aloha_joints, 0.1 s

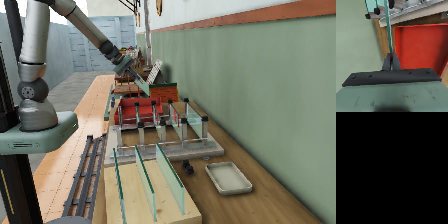R joints -6 9 43 126 -70 35 8, 441 283 1036, 65 6 -76, -75 -8 -65, 5. Torso joints 501. Base. Camera 623 -1026 1253, -2 95 -30, 100 1 -4
[-0.111, 0.165, 0.754, 2.203, -1.228, 0.608, 0.142, 0.04, 0.501, 0.000, 0.000, 0.000]

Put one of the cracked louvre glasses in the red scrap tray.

[-0.191, 0.224, 0.745, 2.174, -1.367, 0.685, 0.305, 0.00, 0.502, 0.000, 0.000, 0.000]
